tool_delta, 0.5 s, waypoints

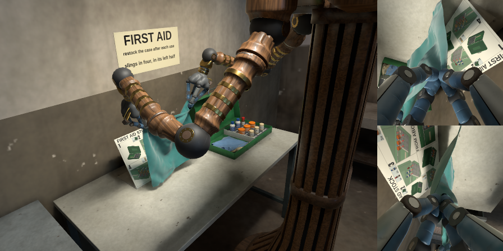R -13 461 1384, -41 89 -18, 10 -15 -98, 2, tips 0 -9 180, 7 3 182, -2 12 184, -11 -2 184. L -236 464 1113, 10 89 44, -83 32 -45, 0, tips 0 9 179, 13 -2 179, 2 -10 178, -12 3 177. Base. Camera 1678, -2 40 92, 100 5 0

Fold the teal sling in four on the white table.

R483502479502496500498t500527482i457497471m502455468r545502469 L469507478503499512500t500477484i467502476m498531478r530496479 B500500500
